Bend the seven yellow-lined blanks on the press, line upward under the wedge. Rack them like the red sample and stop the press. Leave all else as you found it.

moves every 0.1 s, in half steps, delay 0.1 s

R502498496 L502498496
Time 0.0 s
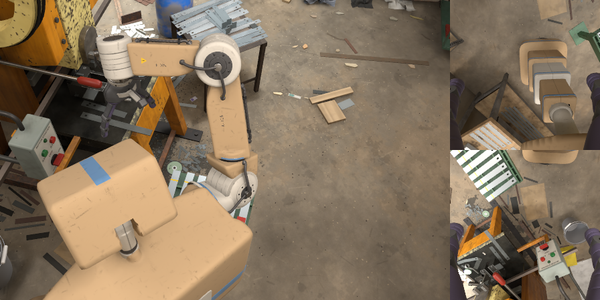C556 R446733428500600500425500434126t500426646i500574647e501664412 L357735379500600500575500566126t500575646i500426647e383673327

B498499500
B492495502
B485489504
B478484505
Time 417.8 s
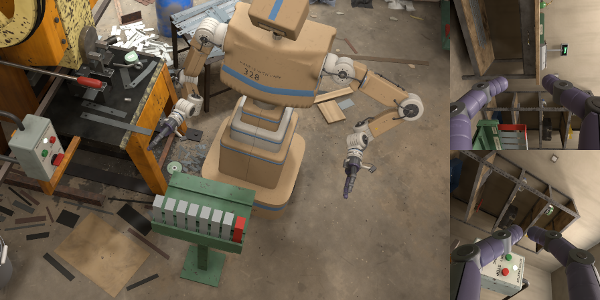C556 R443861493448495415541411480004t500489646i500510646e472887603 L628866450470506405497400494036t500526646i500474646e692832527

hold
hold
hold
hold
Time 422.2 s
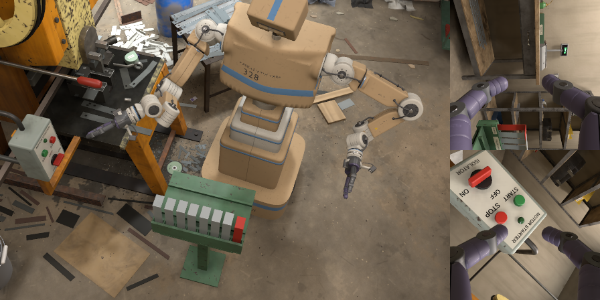C556 R395830484411519458517428433036t500473646i500526646e457853555 L628866449470506405497400494036t500526646i500474646e692831527

hold
hold
hold
R500496502
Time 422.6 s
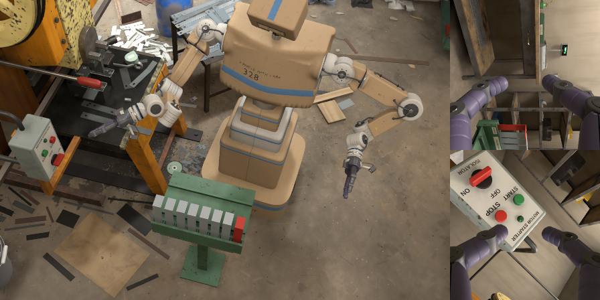C556 R396830484411519458516428432036t500474646i500526646e457852554 L628866450470506405497400494036t500526646i500474646e692831527

hold
hold
hold
hold
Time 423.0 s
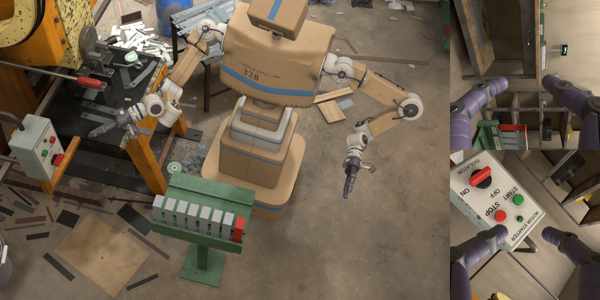C556 R396830484411519458516428432036t500474646i500526646e457851554 L628866450470506405497400494036t500526646i500474646e692831527

hold
hold
hold
hold
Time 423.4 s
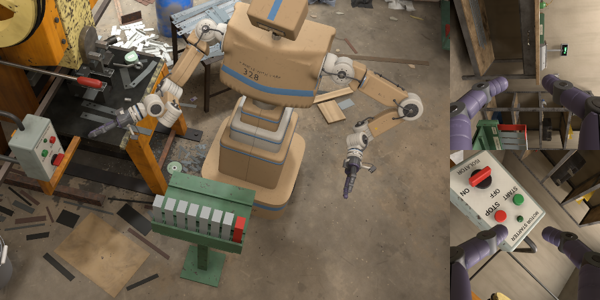C556 R396830484411519458516428432036t500474646i500526646e457851554 L628866450470506405497400494036t500526646i500474646e692831527

hold
hold
hold
hold
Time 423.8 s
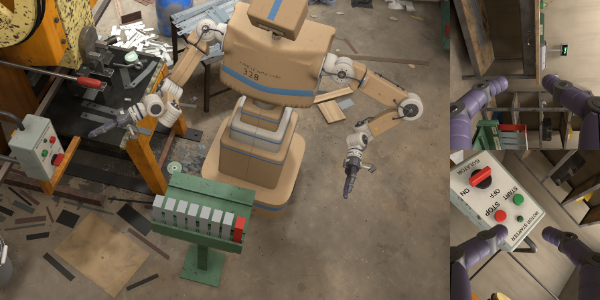C556 R396830484411519458516428432036t500474646i500526646e457851554 L628866450470506405497400494036t500526646i500474646e692831527

hold
hold
hold
hold
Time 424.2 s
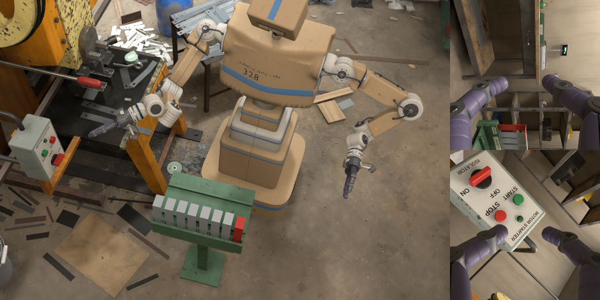C556 R396830484411519458516428432036t500474646i500526646e457851554 L628866450470506405497400494036t500526646i500474646e692831527

hold
hold
hold
hold
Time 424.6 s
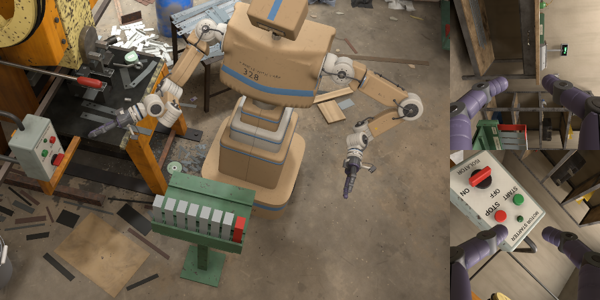C556 R396830484411519458516428432036t500474646i500526646e457851554 L628866450470506405497400494036t500526646i500474646e692831527

hold
hold
hold
hold
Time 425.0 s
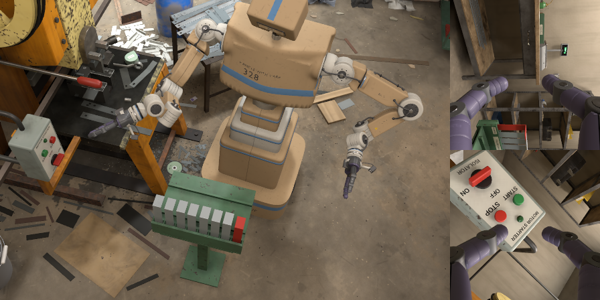C556 R396830484411519458516428432036t500474646i500526646e457851554 L628866450470506405497400494036t500526646i500474646e692831527

hold
hold
hold
hold
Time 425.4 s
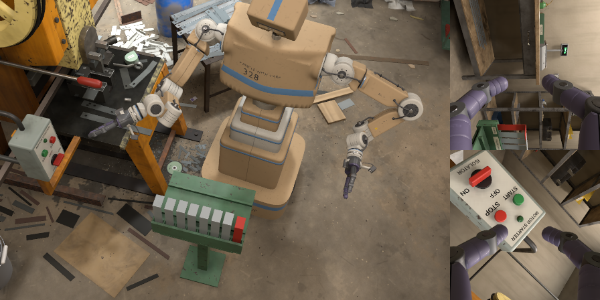C556 R396830484411519458516428432036t500474646i500526646e457851554 L628866450470506405497400494036t500526646i500474646e692831527

hold
hold
hold
hold
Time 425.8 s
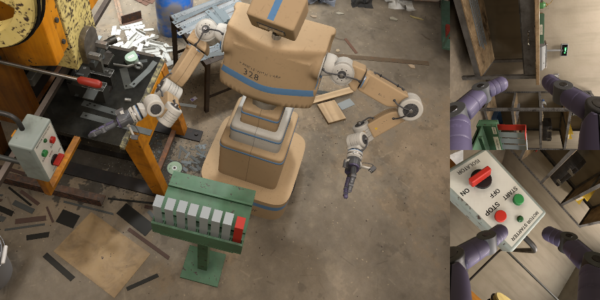C556 R396830484411519458516428432036t500474646i500526646e457851554 L628866450470506405497400494036t500526646i500474646e692831527

hold
hold
hold
hold
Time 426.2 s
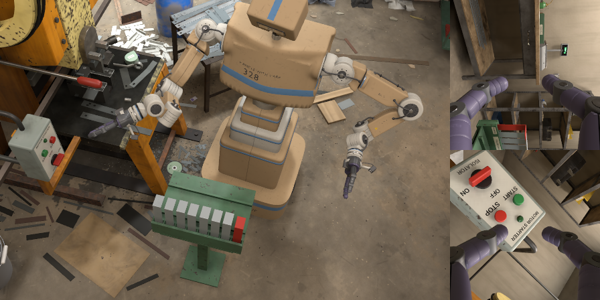C556 R396830484411519458516428432036t500474646i500526646e457851554 L628866450470506405497400494036t500526646i500474646e692831527

hold
hold
hold
hold
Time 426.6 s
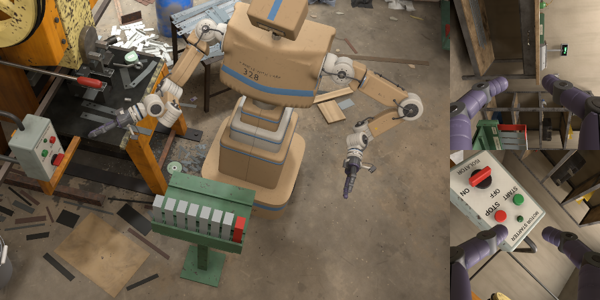C556 R396830484411519458516428432036t500474646i500526646e457851554 L628866450470506405497400494036t500526646i500474646e692831527

hold
hold
hold
hold
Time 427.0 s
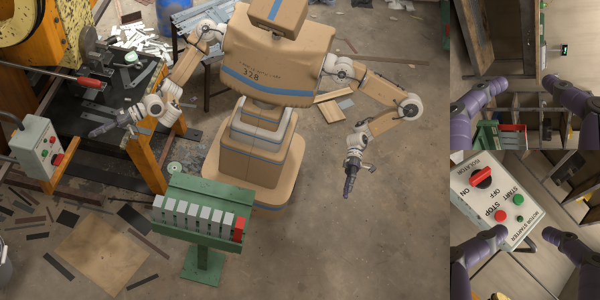C556 R396830484411519458516428432036t500474646i500526646e457851554 L628866450470506405497400494036t500526646i500474646e692831527

hold
hold
hold
hold
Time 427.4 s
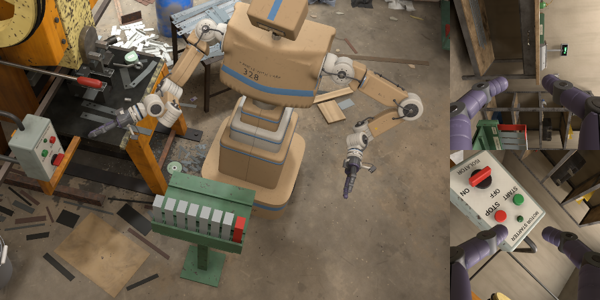C556 R396830484411519458516428432036t500474646i500526646e457851554 L628866450470506405497400494036t500526646i500474646e692831527

hold
hold
hold
hold
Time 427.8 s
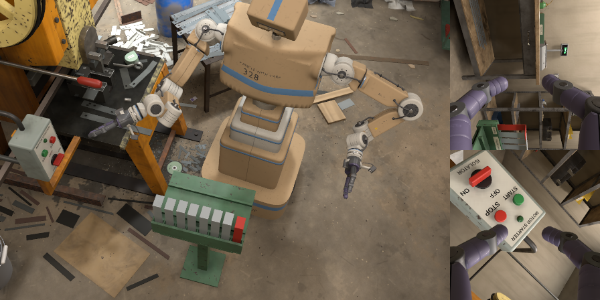C556 R396830484411519458516428432036t500474646i500526646e457851554 L628866450470506405497400494036t500526646i500474646e692831527

hold
hold
hold
hold
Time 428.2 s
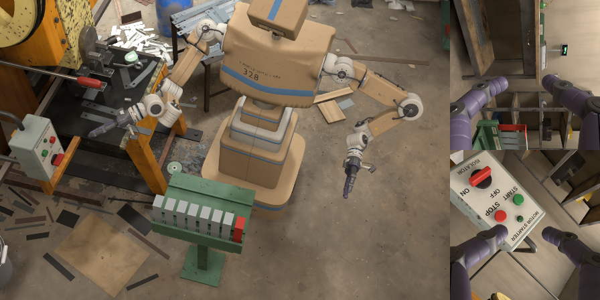C556 R396830484411519458516428432036t500474646i500526646e457851554 L628866450470506405497400494036t500526646i500474646e692831527

hold
hold
hold
hold
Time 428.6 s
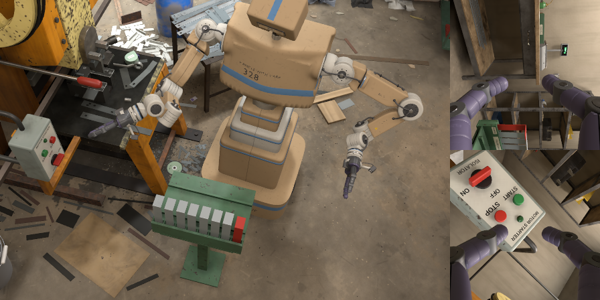C556 R396830484411519458516428432036t500474646i500526646e457851554 L628866450470506405497400494036t500526646i500474646e692831527

hold
hold
hold
hold
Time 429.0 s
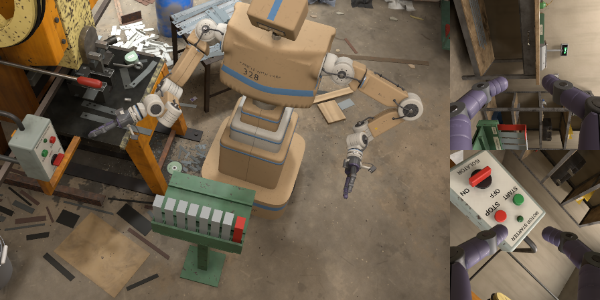C556 R396830484411519458516428432036t500474646i500526646e457851554 L628866450470506405497400494036t500526646i500474646e692831527

hold
hold
hold
hold
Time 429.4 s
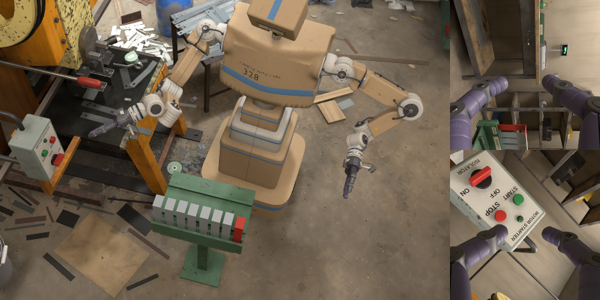C556 R396830484411519458516428432036t500474646i500526646e457851554 L628866450470506405497400494036t500526646i500474646e692831527

done
